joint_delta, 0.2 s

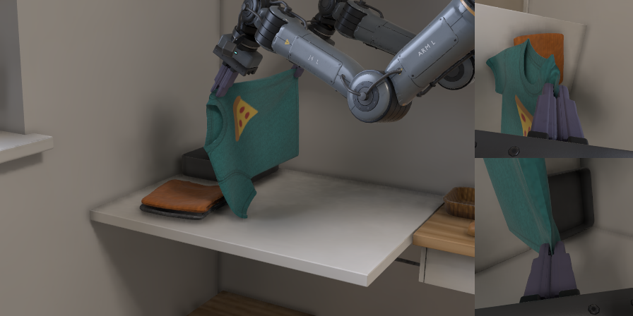R joints 40 -3 -3 77 25 -86 67, 716 -231 325, 50 2 -86, 86 3 50, 4. L joints 39 0 -12 80 -14 -88 -62, 702 153 326, 50 2 -87, 86 3 50, 5. Torso joints 572. Base. Camera -248 1497 603, 54 -80 -26, -83 -56 1

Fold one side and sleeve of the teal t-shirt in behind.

R520493508490494515495496 L516507494499504510506501 B500500500
